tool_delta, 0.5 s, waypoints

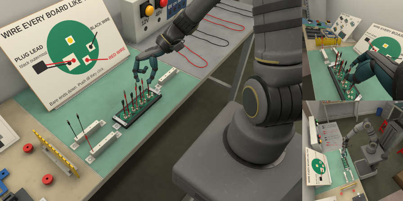R -46 511 569, -15 88 -45, -98 -9 16, 13, tips 13 21 104, 13 58 105, 6 37 62. Base. Camera 635, -3 73 68, 100 4 0

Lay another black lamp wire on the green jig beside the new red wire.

R541547495500500500499t500500500i500500501m500500499 B500500500
